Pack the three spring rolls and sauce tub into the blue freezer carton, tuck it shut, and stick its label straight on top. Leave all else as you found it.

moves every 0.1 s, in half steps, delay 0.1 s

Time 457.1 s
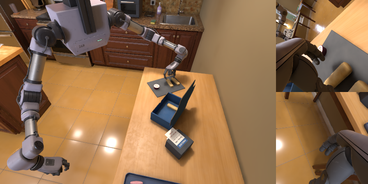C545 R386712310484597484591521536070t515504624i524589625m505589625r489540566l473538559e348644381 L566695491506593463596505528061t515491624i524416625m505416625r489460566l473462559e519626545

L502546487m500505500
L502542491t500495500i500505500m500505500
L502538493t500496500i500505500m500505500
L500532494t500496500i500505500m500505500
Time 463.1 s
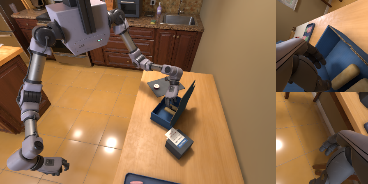C545 R386712310484597484591521536070t515504624i524589625m505589625r489540566l473538559e348644381 L555687411528592473561505579039t514481624i523426626m505427626r489459561l473462555e498655492

L524466591500512500500t500510500i501490500m500490500r500500504
L531492608500516500500t500506500r500500502
L533502609501516502500l500500501
L536506610501516502500r500500501
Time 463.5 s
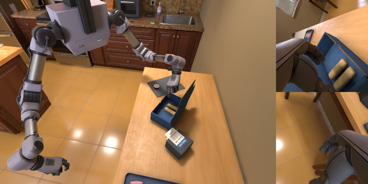C545 R386712310484597484591521536070t515504624i524589625m505589625r489540566l473538559e348644381 L560681430525592471568505573061t515491624i524415626m505416626r489460565l473463559e507650510

L533506607500514500500
L534506611500516500500
L534506611501516502500
L536506610501514502500
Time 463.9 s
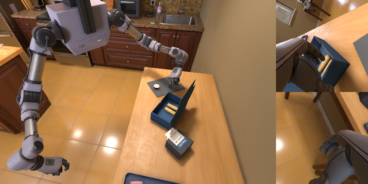C545 R386712310484597484591521536070t515504624i524589625m505589625r489540566l473538559e348644381 L567682452522592469576505565062t515492624i524415626m505415626r489460566l473463559e516638532

L533506609500514500500
L533506607500516500500
L533506609500516500500
L534506611502516501500
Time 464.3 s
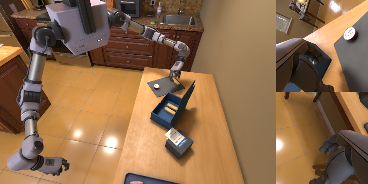C545 R386712310484597484591521536070t515504624i524589625m505589625r489540566l473538559e348644381 L573683475518592466582505557062t515492624i524415626m505415626r489460566l473463559e521623545

L532510605502514501500
L528528583502514499500
L518548557500514500500
L506558527500512500500
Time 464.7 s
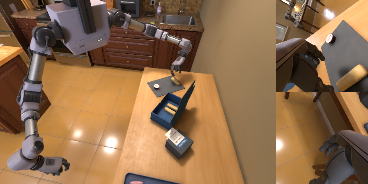C545 R386712311484597484591521536070t515504624i524589625m505589625r489540566l473538559e348644381 L580687495514592465588505548062t515492624i524415626m505415626r489460566l473463559e523618546

L500552506502508499500
L499532498
hold
hold
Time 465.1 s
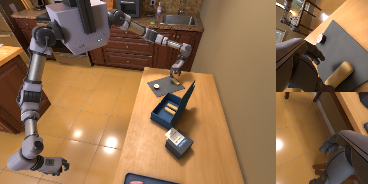C545 R386712310484597483591521536070t515504624i524589625m505589625r489540566l473538559e348644381 L580695497512592464590505544062t515492624i524415626m505415626r489460566l473463559e524625538

hold
hold
L505518494t500497500i500501500m500503500
L507536490t500495500i500503500m500505500
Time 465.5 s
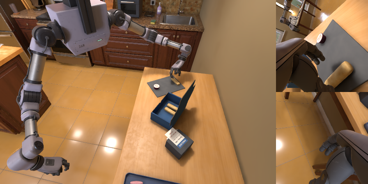C545 R386712310484597484591521536070t515504624i524589625m505589625r489540566l473538559e348644381 L580696497513593465590504544062t515492624i524415626m505415626r489460566l473463559e524626538

L506544486501502502500t500495500m500505500
L505542488t500496500i500504500m500506500
L504538493t500496500i500504500m500506500
L502536493t500496500i500504500m500506500
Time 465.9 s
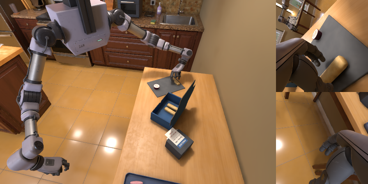C545 R386712310484597483591521536070t515504624i524589625m505589625r489540566l473538559e348644381 L581704494511593464590505543051t515486624i524419626m505422626r489460566l473463559e526629526

L501520496t500496500i499505500m500506500
L501508498t500496500i499506500m500506500
Lt500496500i499506500m500506500
Lt500496500i499507500m500506500
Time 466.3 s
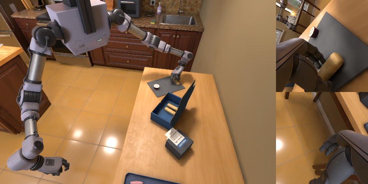C545 R386712310484597484591521536070t515504624i524589625m505589625r489540566l473538559e348644381 L581708494512593465590505543039t515481624i523426626m505430626r489460566l473463559e527630519

Lt500496500i499507500m500506500
Lt500495500i499507500m500506500
Lt500495500i499507500m500503500
Lt500500499i499508499m500500499
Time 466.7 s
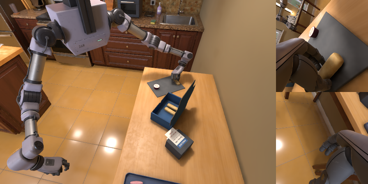C545 R386712310484597484591521536070t515504624i524589625m505589625r489540566l473538559e348644381 L582708494512593465590505543028t515478625i522434626m505436626r489460566l473463559e527630519

Lt500496499i500503499m500504498
Lt501491498i500503498m500506498r500500498l500500499
Lt501486497i500504498m500506498r500500497l500500497
Lt501486497i500506498m500506498r500500497
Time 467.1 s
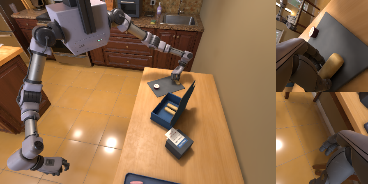C545 R386712310484597484591521536070t515504624i524589625m505589625r489540566l473538559e348644381 L582708494512593465590505543025t515477624i522436625m505438625r489460565l473463559e527630519

Lr500500497l500500497
Lr500500497l500500498
L500496500m500506498r500500497l500500498
L500480500
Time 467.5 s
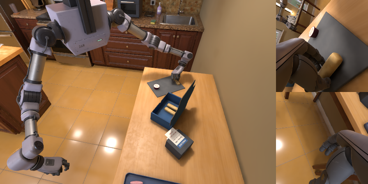C545 R386712310484597484591521536070t515504624i524589625m505589625r489540566l473538559e348644381 L582708493512593465590505543022t515475624i522437625m505438625r489460561l473463555e527630519

L501456502500498500500r500499497l500499498
L501432502500494500500
L499412498499492498500
L491412476498488501500t500490498r500499498l500499498
